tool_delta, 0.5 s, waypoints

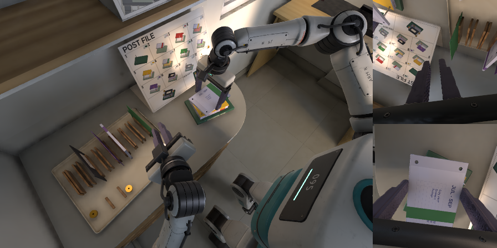R 114 569 411, -1 100 -1, -69 0 73, 103. L -65 492 227, -31 51 80, -66 49 -57, 18. Camera 1507, 4 89 45, 100 -5 0

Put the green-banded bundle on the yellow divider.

R456508515500499533494 L515524557461486541500
